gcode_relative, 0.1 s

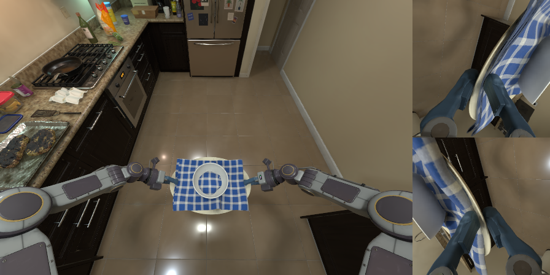R 406 -184 115, 1 73 -68, -1 -68 -73, 5. L 408 146 113, 0 -73 -68, 0 -68 73, 8. Base. Camera 231 0 737, 56 0 -83, 1 -100 0

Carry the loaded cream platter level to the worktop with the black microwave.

T1 G91 G1 X0.0 Y0.0 Z0.0 A0.0 B0.0 C0.0 S0.0
T2 G91 G1 X0.0 Y0.0 Z0.0 A0.0 B0.0 C0.0 S0.0
M100 (base) -0.2 -0.8 -0.1
